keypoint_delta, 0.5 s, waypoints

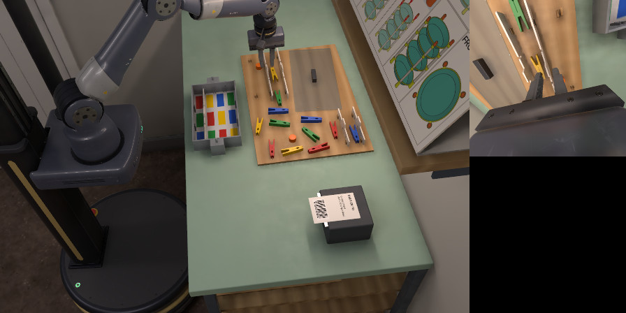R 24 1012 1217, 0 100 1, -100 0 -9, 22. Base. Camera 1922, -6 77 63, 100 8 0

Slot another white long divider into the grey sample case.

R501537501500499500500499500
